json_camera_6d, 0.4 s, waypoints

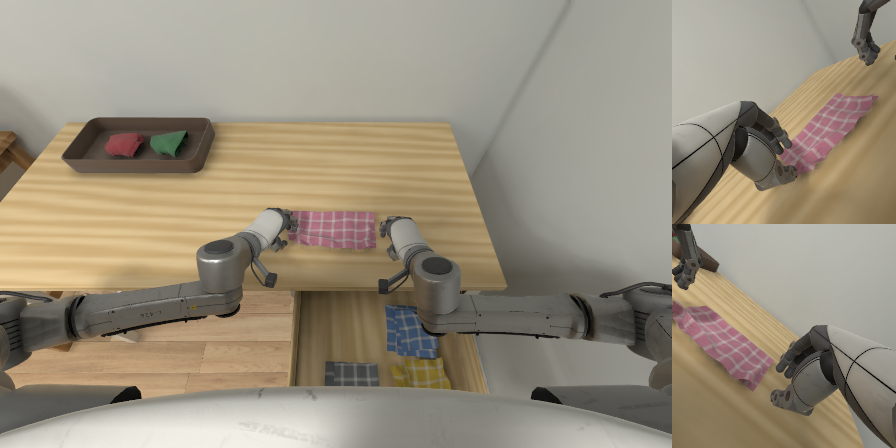R 132 45 717, -6 22 97, -14 -97 21, 27, tips 15 29 134, 25 72 135, 6 72 135, -11 72 132. L -125 29 731, 14 24 96, -38 91 -17, 26, tips 15 -30 134, 25 -72 135, 6 -72 135, -11 -72 131. Base. Head 0 56. Camera 1522, 0 -56 -83
{"right": {"position": [0.132, 0.045, 0.717], "rotation": [-0.988, 0.126, -0.088, -0.142, -0.966, 0.214], "gripper": 0.027, "thumb": [0.015, 0.029, 0.134], "index": [0.025, 0.072, 0.135], "middle": [0.006, 0.072, 0.135], "ring": [-0.011, 0.072, 0.132]}, "left": {"position": [-0.125, 0.029, 0.731], "rotation": [0.915, 0.338, -0.221, -0.378, 0.910, -0.171], "gripper": 0.026, "thumb": [0.015, -0.030, 0.134], "index": [0.025, -0.072, 0.135], "middle": [0.006, -0.072, 0.135], "ring": [-0.011, -0.072, 0.131]}, "base": [0.000, 0.000, 0.000], "head": [0.001, 0.976]}

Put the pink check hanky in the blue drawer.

{"right": {"position": [0.208, 0.013, 0.689], "rotation": [-0.988, 0.129, -0.089, -0.150, -0.943, 0.297], "gripper": 0.027, "thumb": [0.015, 0.029, 0.134], "index": [0.025, 0.072, 0.135], "middle": [0.006, 0.072, 0.135], "ring": [-0.011, 0.073, 0.132]}, "left": {"position": [-0.137, 0.016, 0.715], "rotation": [0.774, 0.525, -0.353, -0.608, 0.773, -0.184], "gripper": 0.026, "thumb": [0.015, -0.029, 0.134], "index": [0.025, -0.072, 0.136], "middle": [0.007, -0.073, 0.135], "ring": [-0.011, -0.072, 0.131]}, "base": [0.000, 0.000, 0.000], "head": [0.001, 0.976]}
